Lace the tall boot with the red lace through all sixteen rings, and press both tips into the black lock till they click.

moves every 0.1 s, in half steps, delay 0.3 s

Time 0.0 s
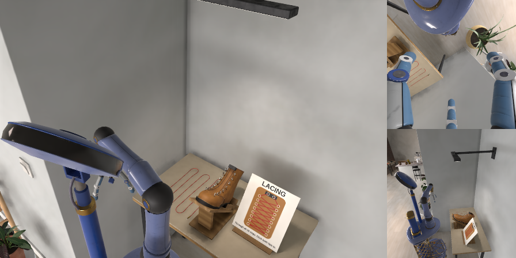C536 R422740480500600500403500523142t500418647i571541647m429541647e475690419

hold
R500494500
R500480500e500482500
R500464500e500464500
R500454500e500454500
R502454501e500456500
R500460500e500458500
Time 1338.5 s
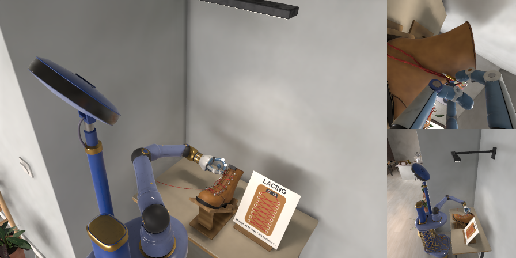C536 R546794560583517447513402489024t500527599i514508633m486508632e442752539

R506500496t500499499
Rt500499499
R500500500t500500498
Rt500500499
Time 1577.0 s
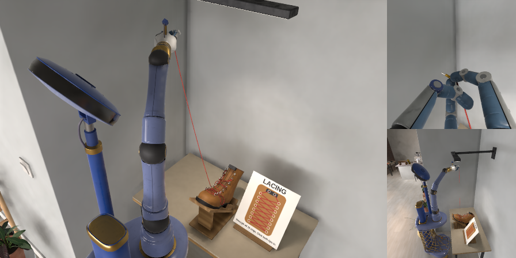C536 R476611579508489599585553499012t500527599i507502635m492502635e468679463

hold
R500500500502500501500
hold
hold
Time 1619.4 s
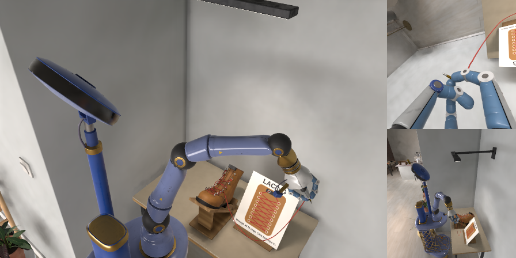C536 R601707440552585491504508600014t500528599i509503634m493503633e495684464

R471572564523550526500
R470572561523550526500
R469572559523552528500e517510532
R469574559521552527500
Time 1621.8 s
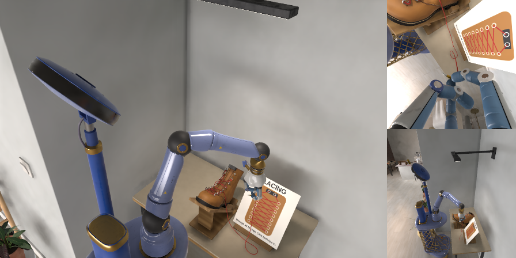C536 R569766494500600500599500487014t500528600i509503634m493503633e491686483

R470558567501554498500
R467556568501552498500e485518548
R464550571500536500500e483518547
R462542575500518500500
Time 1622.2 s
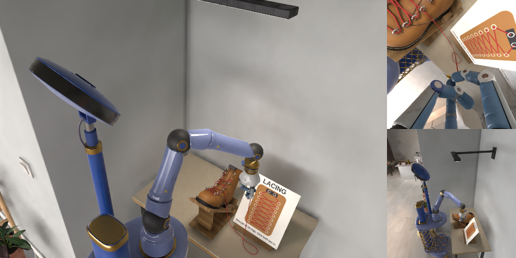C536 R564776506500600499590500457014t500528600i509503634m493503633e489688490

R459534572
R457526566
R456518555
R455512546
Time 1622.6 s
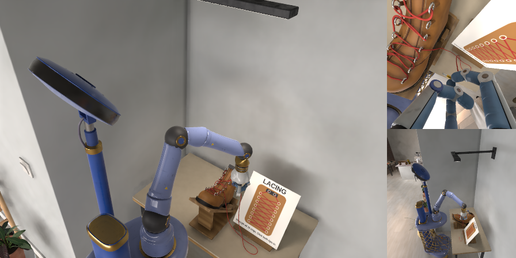C536 R556787521499600499578500438014t500528600i509503634m493503633e485692499

R456508539
R453506536499500502500
R450502528493500506500
R450496519486500511500
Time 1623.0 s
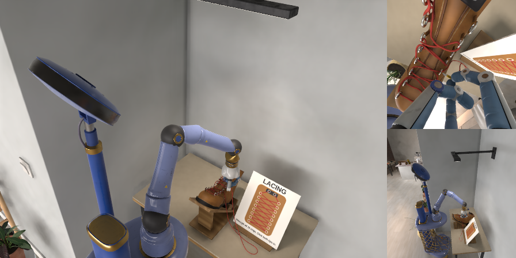C536 R547790533500600499578500438014t500528600i509503634m493503633e481692502

R448496509478500519500
R447498505475500522500
R450504515483500514500
R452510529
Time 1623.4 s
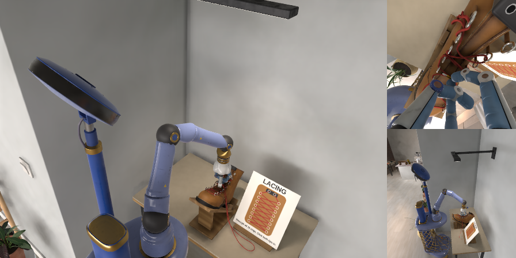C536 R535790538492599490578500438014t500528600i509503634m493503633e477694505

R450518532505500498500
R449526530512500492500
R448534523517500488500
R447538520520500485500
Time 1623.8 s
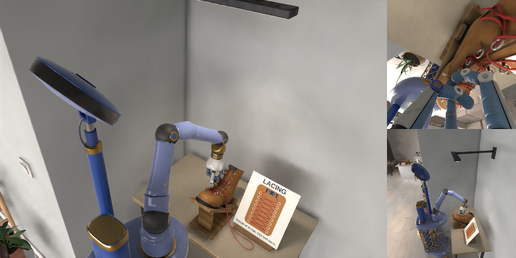C536 R525792542487598483578500438014t500528600i509503634m493503633e474696508

R444536523520500485500
R439530529517500488500
R428522538e456502500
R420516545e456510511
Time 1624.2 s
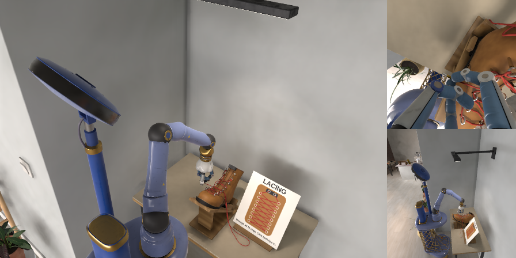C536 R514800548496600495578500438014t500528600i509503634m493503633e467692504

R420514547
R420514547
R417512548
R417514548
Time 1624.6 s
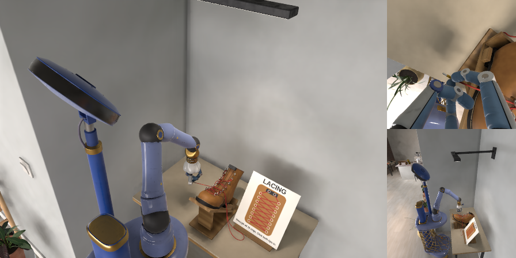C536 R496805557500600500578500438014t500528600i509504634m493503633e458694505

R419514549
R422512546
R435510537501500498500
R456506524
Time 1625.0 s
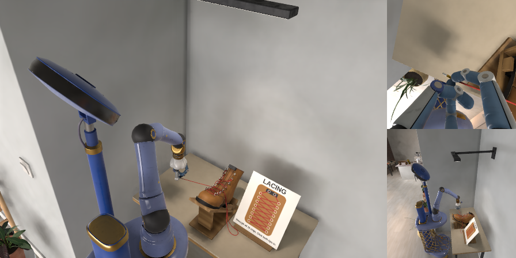C536 R481807567500600500578500438014t500528600i509504634m493503633e450698509

R477502512502500501500
hold
R500500500
hold
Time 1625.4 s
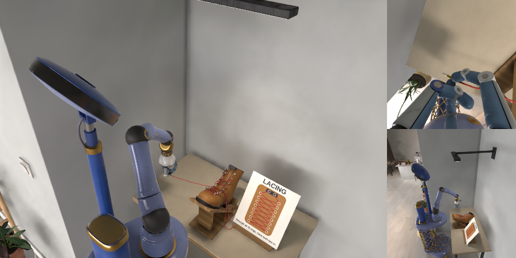C536 R469809574501600500578499438014t500528600i509503634m493503633e445701511

hold
hold
hold
R519488491499500502500
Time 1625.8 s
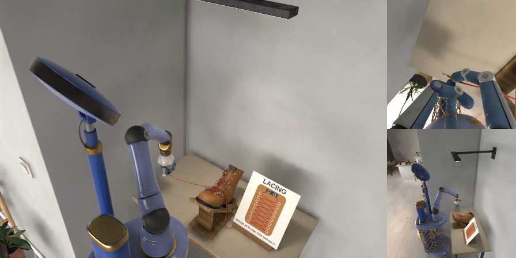C536 R468809574500600500578500438014t500528600i509503634m493503633e445701511

R539474480
R558462469497500503500
R567456462494500504500
R574452463494500504500
R574452461494500504500
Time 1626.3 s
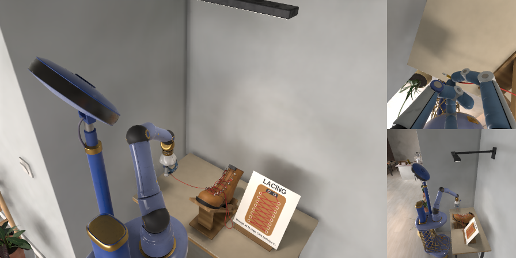C536 R474806571499600500578500438014t500528600i509503634m493503633e449697508

R574452461494500504500
R574452461494500504500
R574454461494500504500
R574458461492500503500e526496496
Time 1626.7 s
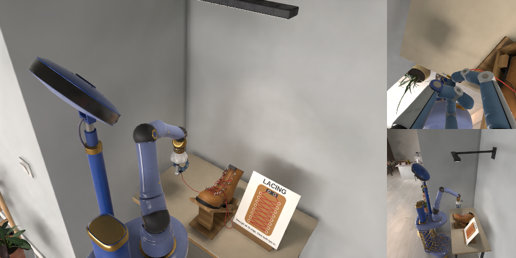C536 R489796563496600496578501438014t500528600i509503634m493503633e458692503

R580474459490500507500
R579496456488500508500
R580514455485500509500
R575524455487500509500
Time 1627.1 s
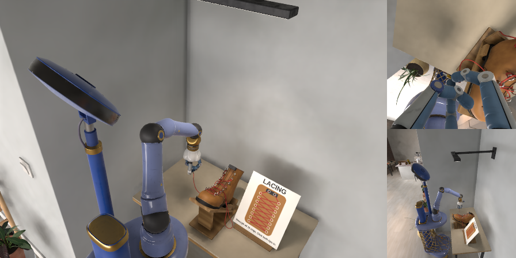C536 R505786554493599492579500438014t500528600i509503634m493503633e464691502

R565522457490500507500
R556516459
R549510460
R547508464
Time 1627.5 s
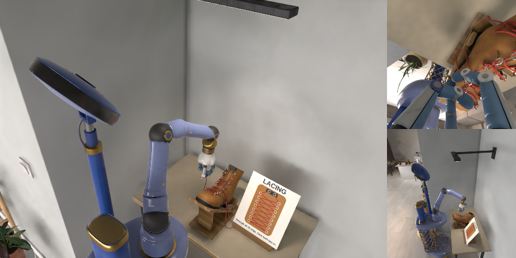C536 R523790543486597482578500438014t500528600i509503634m493503633e474696508

R546506475507500494500
R542504488514500489500
R537504506525500483500
R531508518536500479500
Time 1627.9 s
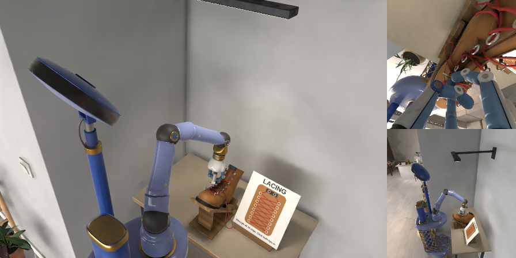C536 R532792536486597482578500438014t500528600i509503634m493503633e479696508

R522508519545500483500
R514508513546500490500
R507510508535500496500
R503510508518500499500
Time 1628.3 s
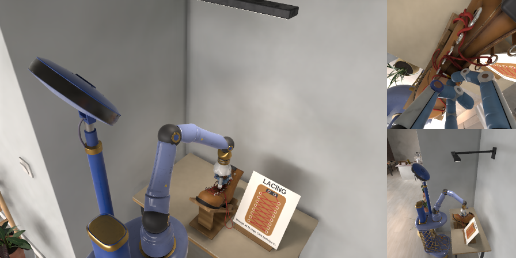C536 R540794539498600503579504438014t500528600i509503634m493503633e480691500

R500506504
R499502502
hold
hold
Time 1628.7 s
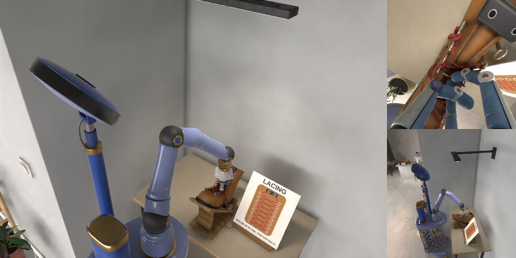C536 R542796541500597523579514440014t500528600i509503634m493503633e482689495

hold
R497500503
R493500506
R490500507501498498500
R491500505
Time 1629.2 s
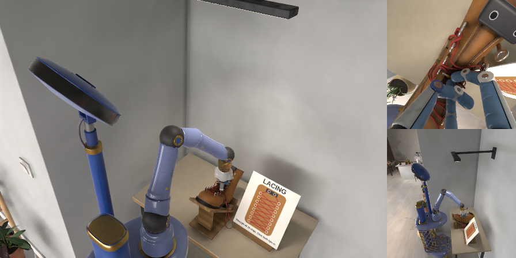C536 R541796542500597523579514440014t500528600i509503634m493503633e482689495

R494502504500500500500
R496502505
R496500505
R497498503
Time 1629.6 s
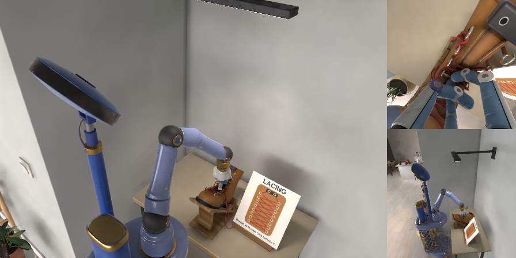C536 R540796542501597524579514441014t500528600i509503634m493503633e481689495

R497500503
R496502505
R494502504
R494500504
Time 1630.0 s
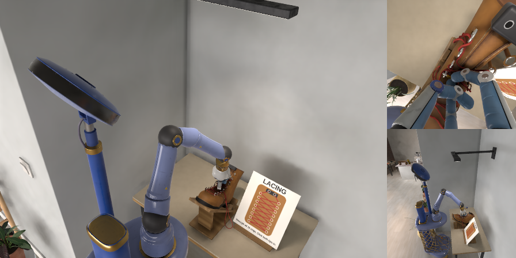C536 R539796544501597524579514440014t500528600i509503634m493503633e481689495

R494498504
R494498504
R494498504
R495496502
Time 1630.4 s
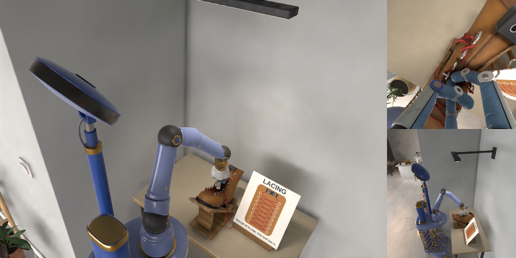C536 R538796544501597524579514440014t500528600i509503634m493503633e480689496

R497494503
R497494503
R497496501
hold
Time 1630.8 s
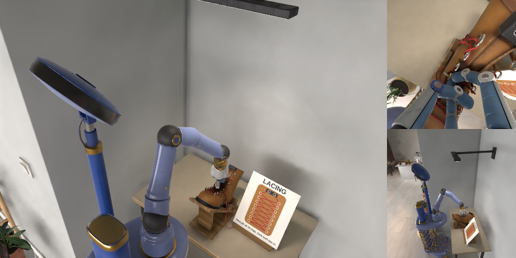C536 R537795545501597524579514440015t500528600i509505634m493505634e479689495

hold
hold
R497498501
R495496502
hold
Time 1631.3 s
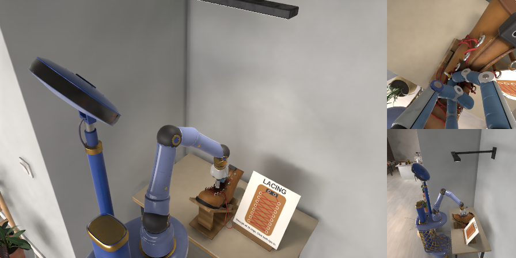C536 R537795545501597524579514440015t500528600i509505635m493505634e479688495

hold
hold
Rt500499499i498499499m504496496
Rt500500499i499500500m501498499
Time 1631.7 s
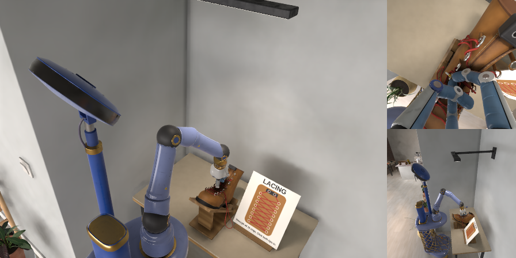C536 R536795545501597524579514440016t500528600i509505635m493506634e479688495

Rt500500501i501500500m499500500
Rt500499502i501501500m499501500
R498496499t500498502i502501500m498501500
R498494499t500497501i503502500m497501500
R499488497t500488511i504502499m495501499
R502484496t500474522i507504498m491503499
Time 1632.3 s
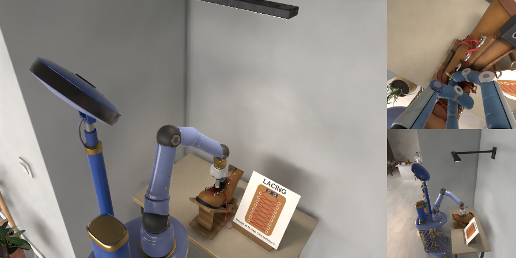C536 R536795545501597524579514440017t500527600i510506635m493508634e479688495

R502482496t500471523
R500480496t500473518i503502499m496501500
R500480496t500480511i499500499
R500482496t500487508i498499500m501499500
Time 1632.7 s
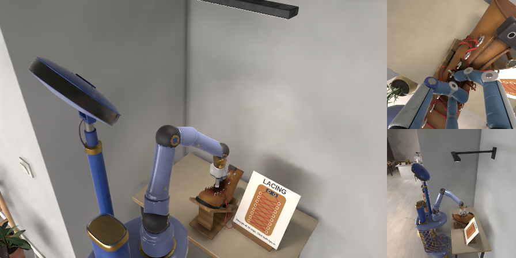C536 R536792544501597524579514440011t500505620i516509633m485510633e478687493

Rt500492504
R500496500
hold
hold
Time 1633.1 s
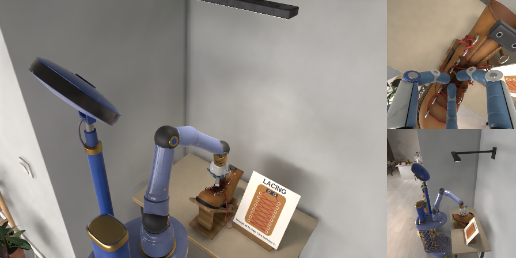C536 R536788544501597524579514440018t500485631i516509633m484510633e477686490

hold
hold
hold
hold
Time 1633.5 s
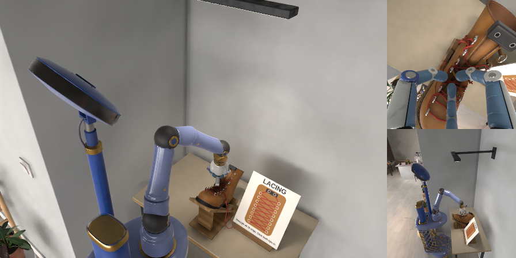C536 R536788544501597524579514440019t500483632i515509633m485509633e477686490

hold
hold
hold
hold
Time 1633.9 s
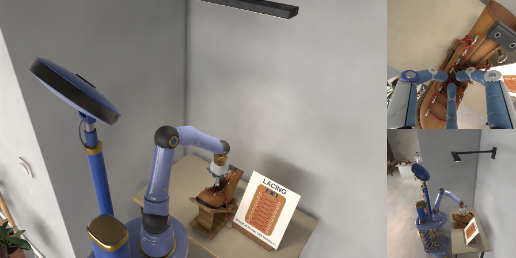C536 R536788544501597524579514440019t500483632i515509633m485509633e477686490

hold
hold
hold
hold
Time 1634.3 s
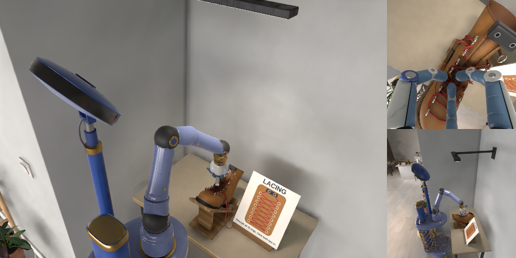C536 R536788544501597524579514440019t500483632i515509633m485509633e477686490

hold
hold
hold
hold
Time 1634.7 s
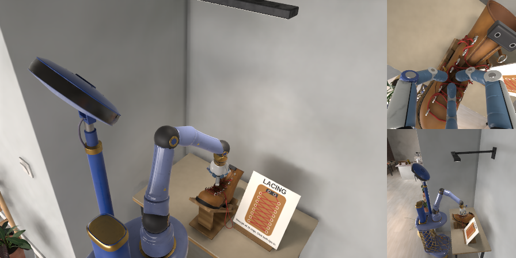C536 R536788544501597524579514440019t500483632i515509633m485509633e477686490

hold
hold
hold
R491502500489500486500e474500508
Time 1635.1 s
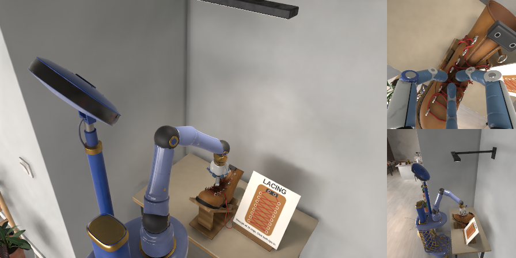C536 R536788544501597524579514440019t500483632i515509633m485509633e477686490

R479506502474502471500
R467508505461502456500
R464512506453502444500
R465514509447504437500
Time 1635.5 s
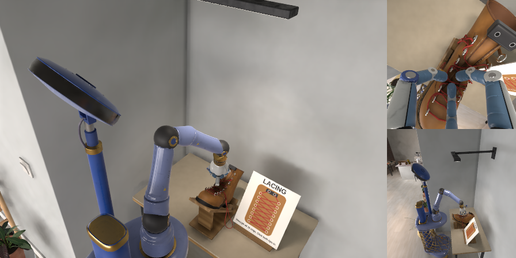C536 R535789543507598518580506440019t500483632i515509633m485509633e472686492

R469516510446506434500
R475526513442510439500
R483538514440518444500
R491548516438522448500
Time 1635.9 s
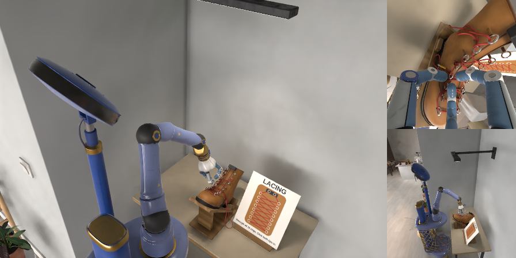C536 R528792544549585480567449446019t500483632i515509633m485509633e448697508

R495552515443522452500
R498544510454518462500
R500530504468512473500
R500516500484506486500
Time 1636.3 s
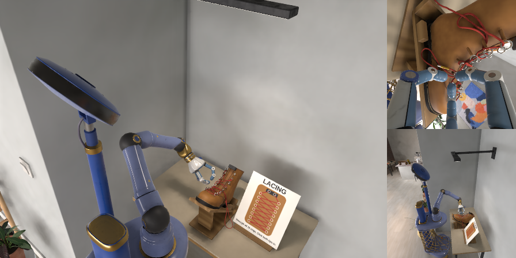C536 R526800546568545442534411471019t500483632i515509633m485509633e433733531

hold
R500500500
hold
Rt500504504
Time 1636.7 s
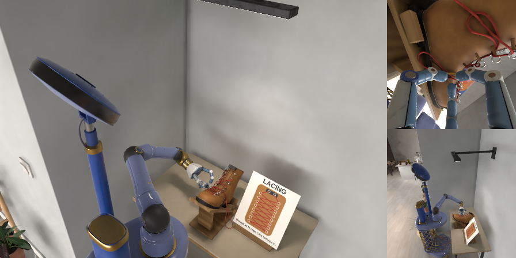C536 R526804546569527433521404483019t500483632i515509633m485509633e435748535

hold
Rt500508499
Rt500510495
Rt500510495
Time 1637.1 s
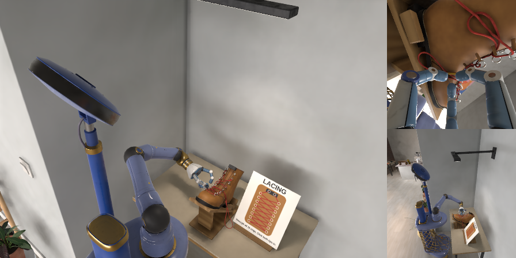C536 R526803546569528433522404483017t500485635i515509633m485509633e435748535

Rt500510495
Rt500509494
Rt500509494
Rt500509494
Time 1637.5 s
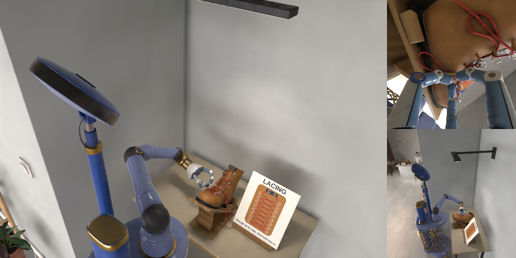C536 R526803546569528433522404483009t500498629i515509633m485509633e435748535

Rt500509493
Rt500508493
Rt500508493
Rt500508492
